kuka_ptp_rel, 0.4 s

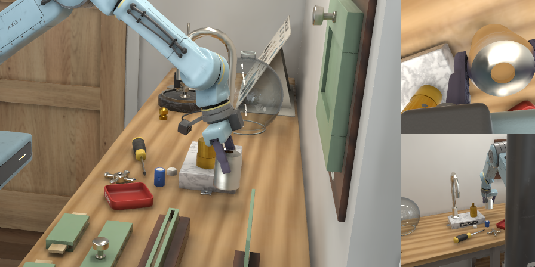R joints 3 46 -8 78 -1 40 -15, 736 -87 944, 37 -5 -93, -15 -99 -1, 56. Torso joints 509. Base. Camera 791 -1356 1415, -9 94 -32, 99 12 6

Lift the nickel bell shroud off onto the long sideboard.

PTP_REL {A1 1.51, A2 4.08, A3 1.22, A4 0.32, A5 2.02, A6 -5.68, A7 0.65}
GRIP(46.5)
